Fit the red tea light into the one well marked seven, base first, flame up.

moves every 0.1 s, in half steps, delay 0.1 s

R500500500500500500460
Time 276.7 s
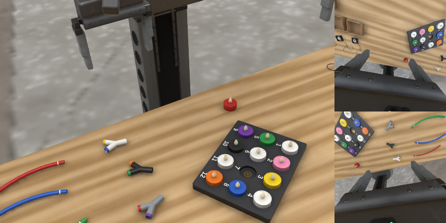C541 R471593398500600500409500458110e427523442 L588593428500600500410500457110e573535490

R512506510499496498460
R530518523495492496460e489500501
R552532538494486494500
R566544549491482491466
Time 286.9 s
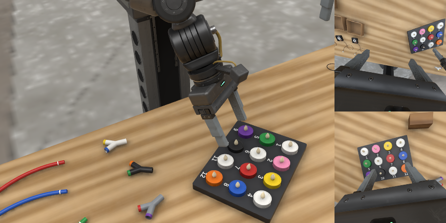C541 R524635388535590476445499416082e443552425 L588593428500600500410500457110e573535490

hold
hold
hold
hold
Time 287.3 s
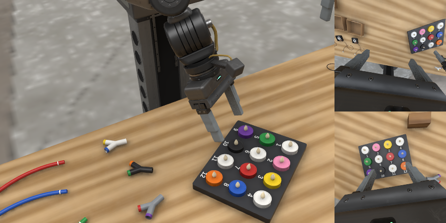C541 R523634389535591477445500416082e443551425 L588593428500600500410500457110e573535490

hold
hold
hold
hold
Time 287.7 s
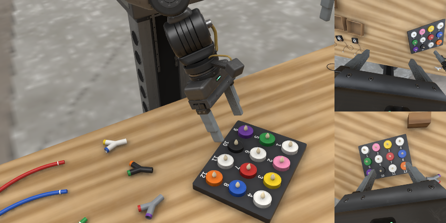C541 R523634389535591477445500416082e443551425 L588593428500600500410500457110e573535490

hold
hold
hold
hold
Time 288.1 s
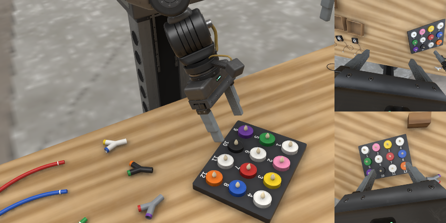C541 R523634389535591477445500416082e443551425 L588593428500600500410500457110e573535490

done
